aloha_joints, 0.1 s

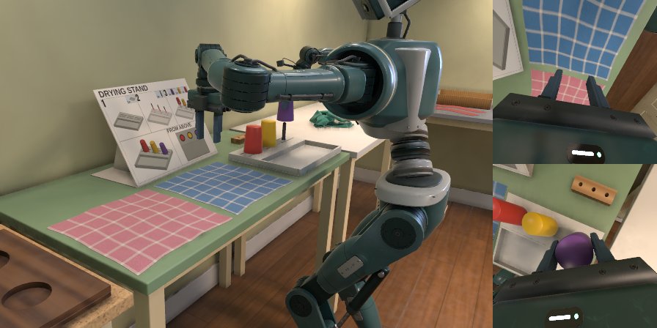R joints 100 66 -97 116 -92 67 17, 470 -238 171, 34 24 -91, 57 -82 -1, 57. L joints 92 73 -84 116 -87 96 -48, 395 330 165, 2 0 -100, -100 2 -2, 46. Torso joints 356. Base. Camera -258 1165 436, 51 -80 -31, -84 -54 3
[1.604, 1.268, -1.469, 2.016, -1.513, 1.675, -0.841, 0.42, 1.748, 1.158, -1.685, 2.031, -1.597, 1.167, 0.290, 0.52, 0.356, 0.000, 0.000, 0.000]

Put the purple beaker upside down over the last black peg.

[1.604, 1.267, -1.468, 2.015, -1.511, 1.677, -0.839, 0.42, 1.739, 1.157, -1.689, 2.030, -1.606, 1.158, 0.291, 0.43, 0.356, 0.000, 0.000, 0.000]
